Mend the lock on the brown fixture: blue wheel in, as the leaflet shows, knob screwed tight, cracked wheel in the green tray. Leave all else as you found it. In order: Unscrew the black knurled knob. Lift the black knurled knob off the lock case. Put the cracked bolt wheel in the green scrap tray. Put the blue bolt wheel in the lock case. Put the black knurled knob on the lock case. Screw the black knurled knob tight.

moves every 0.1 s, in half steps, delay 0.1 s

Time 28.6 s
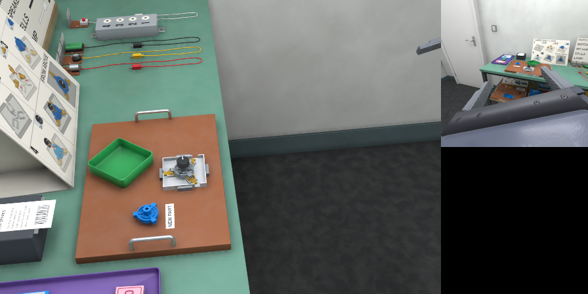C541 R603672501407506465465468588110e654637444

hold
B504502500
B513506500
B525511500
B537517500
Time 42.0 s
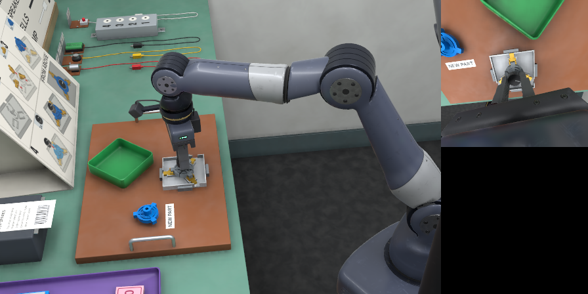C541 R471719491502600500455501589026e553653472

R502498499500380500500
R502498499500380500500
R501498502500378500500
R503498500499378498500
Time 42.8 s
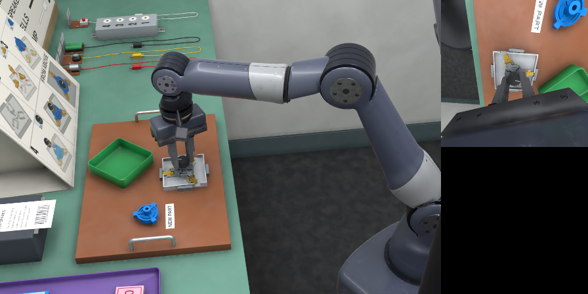C541 R471719491501600500423501436026e553653472

R503498500500380500500
R503498500500380500500
R503498500502380499500
R503498500502380499500
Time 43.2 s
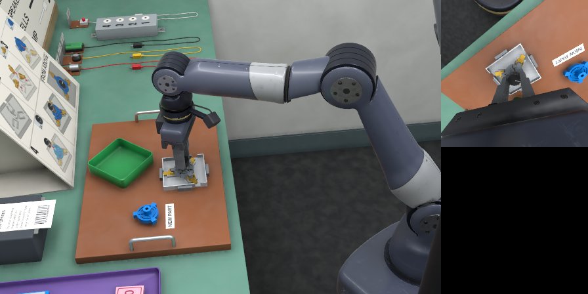C541 R471719491501600499491499400026e553653472

R503498500500380500500
R503498503500380500500
R503498503500378500500
R503498503502380499500
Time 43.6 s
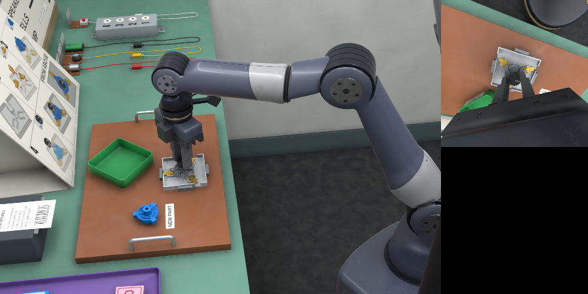C541 R471719490501600499579498439026e553653472

R501498502503378500500
R501498502501380502500
R501498502501380502500
R501498502500380500500
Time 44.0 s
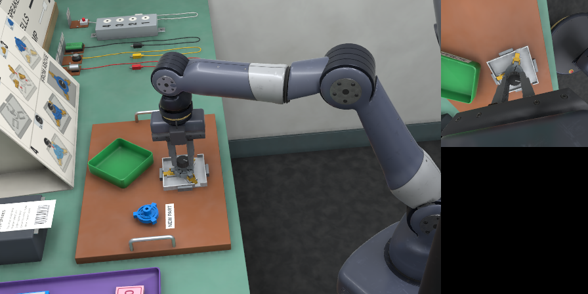C541 R471719490502600499599498514026e553653472

R501498502500380500500
R501498502498388501510
R501498502500430503508
R501498502501474502500
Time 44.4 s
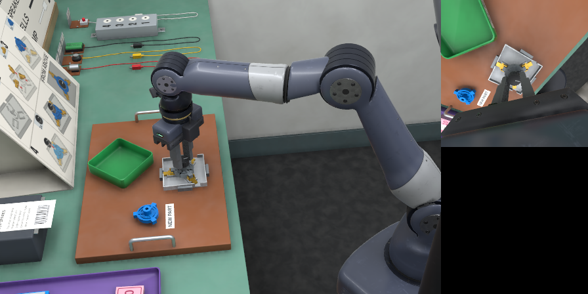C541 R471719491502600499547500588033e553653472

hold
R502498499500508500500
R503498500500550500500
R503498500500596500500
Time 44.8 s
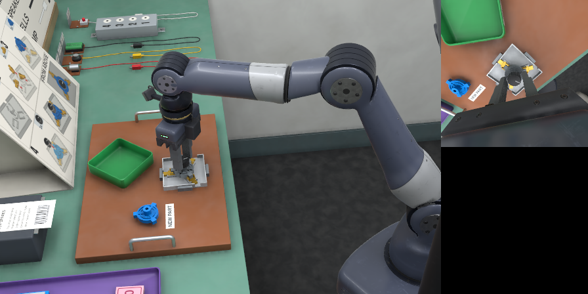C541 R471719491501600500549499587034e553653472

R501500502500616500500
R501500502500620500500
R503498500501620502500
R502496499501620502500
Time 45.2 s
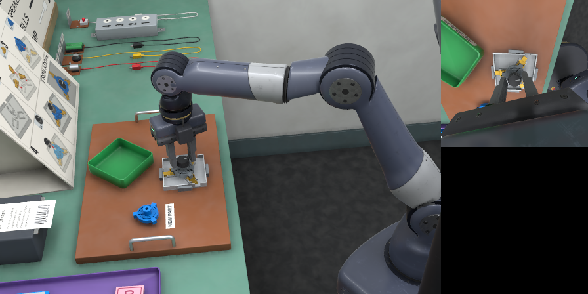C541 R471719491502600500598498521034e553653472

R502498499500620500500
R503500500500622500500
R503498500500620500500
R503498500501622502500
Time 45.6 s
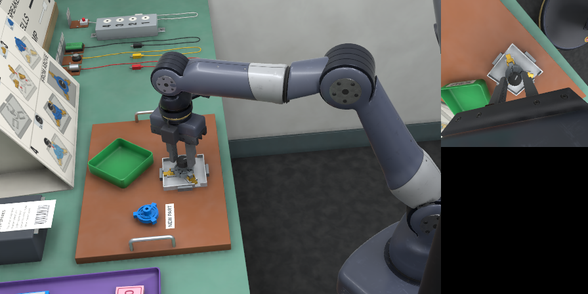C541 R471719491502600500577499436034e553653472

R501498502501622502500
R502498499498620501500
R503498500498620501500
R503500500500620500500
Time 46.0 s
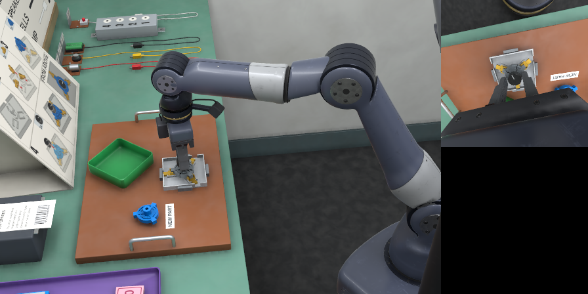C541 R471719491501600500510500400034e553653472

R503498500500622500500
R502498499500620500500
R501498502500622500500
R501500502501620502500
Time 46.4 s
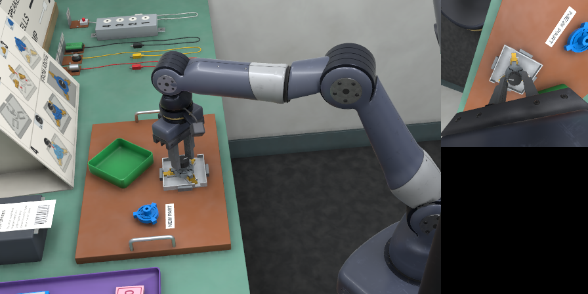C541 R471719491502600500428501431034e553653472

R503498500501622502500
R502496499500620500500
R502498499500620500500
R503500500501620502500
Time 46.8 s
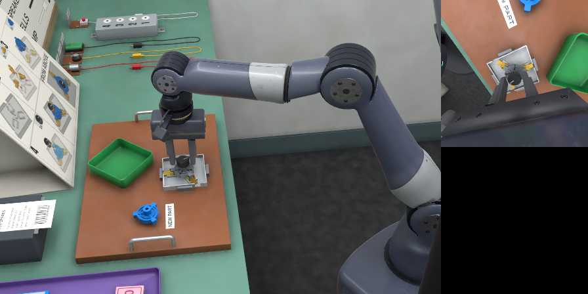C541 R471719491502600500401502513034e552653472

R503498500501620502500
R501498502500620503500
R501498502498622501500
R503498500500612500482
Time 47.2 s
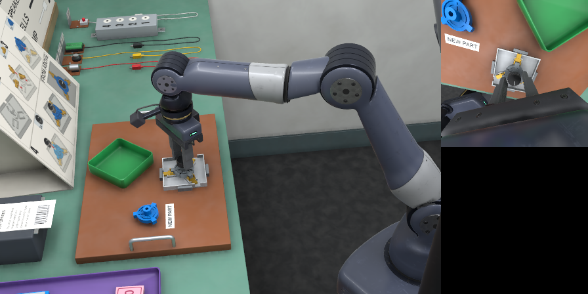C541 R471719491501600500459501591034e553653472

R502500499500570500500
R502498499500524500500
hold
hold
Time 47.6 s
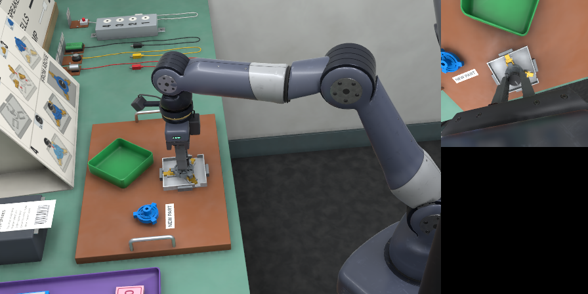C541 R471719491502600499500501600026e553653472

hold
R503498500500450500500
R503498500500400500500
R501498502500382500500
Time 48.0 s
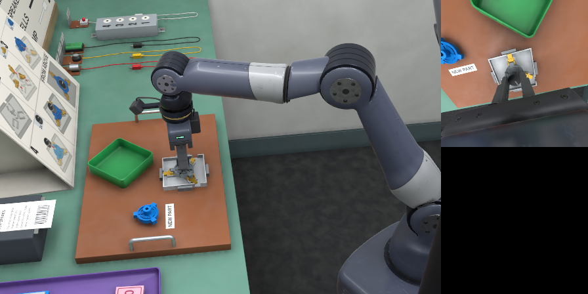C541 R471719491502600500464501593026e553653472

R501498502500382500500
R501498502500380500500
R503498500500380500500
R503498500500380500500
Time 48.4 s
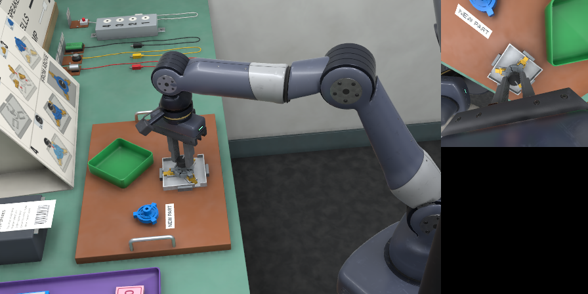C541 R471719491501600500405501532026e553653472

R501498502500378500500
R501498502500380500500
R501498502500380500500
R503498500500380500500
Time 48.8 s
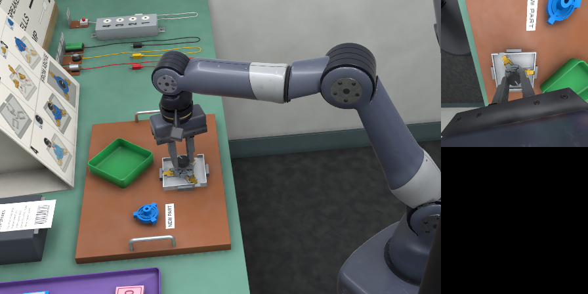C541 R471719491501600499416501445026e553653472

R503498500500378500500
R501498502500380500500
R501498502500380500500
R501498502502380499500
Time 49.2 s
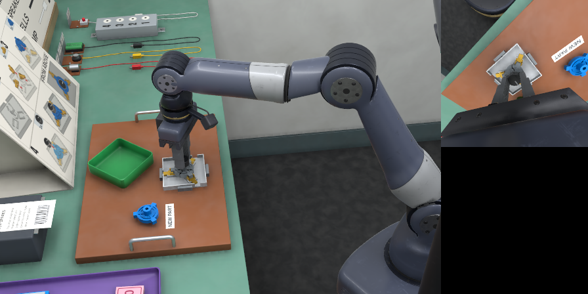C541 R471719491501600499480499402026e553653472

R503498500502380499500
R501498502500378500500
R501498502500380500500
R501498502500378500500
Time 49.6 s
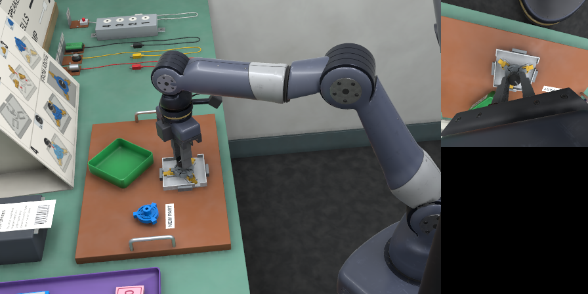C541 R471718491502600499572498431026e552653472

R503498500501380502500
R503498500501380502500
R501498502500378500500
R501498502500380500500
